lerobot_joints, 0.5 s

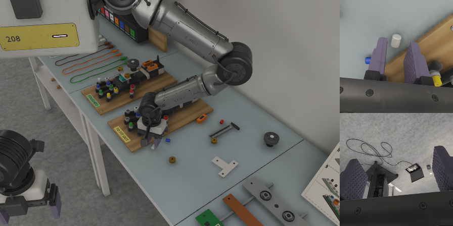R joints 69 13 -76 89 69 -98 72, 517 13 336, 0 0 -100, 0 100 0, 94. L joints 33 60 -125 123 1 -59 -103, 68 295 42, 0 0 -100, -49 -87 0, 27. Torso joints 542. Base. Camera 936 260 958, -74 8 -67, 12 99 -1
{"right_j1.pos": 68.9, "right_j2.pos": 12.5, "right_j3.pos": -75.9, "right_j4.pos": 88.7, "right_j5.pos": 69.0, "right_j6.pos": -98.2, "right_j7.pos": 72.1, "right_grip.pos": 100, "left_j1.pos": 32.8, "left_j2.pos": 59.6, "left_j3.pos": -125.3, "left_j4.pos": 123.2, "left_j5.pos": 1.5, "left_j6.pos": -58.6, "left_j7.pos": -102.8, "left_grip.pos": 29, "t1.pos": 541.9, "forward.pos": 0.0, "left.pos": 0.0, "turn_left.pos": 0.0}

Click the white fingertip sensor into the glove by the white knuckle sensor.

{"right_j1.pos": 68.9, "right_j2.pos": 12.5, "right_j3.pos": -75.9, "right_j4.pos": 88.7, "right_j5.pos": 69.0, "right_j6.pos": -98.2, "right_j7.pos": 72.1, "right_grip.pos": 100, "left_j1.pos": 34.0, "left_j2.pos": 59.0, "left_j3.pos": -125.2, "left_j4.pos": 123.2, "left_j5.pos": 3.1, "left_j6.pos": -58.8, "left_j7.pos": -104.2, "left_grip.pos": 23, "t1.pos": 541.9, "forward.pos": 0.1, "left.pos": 0.1, "turn_left.pos": 0.0}
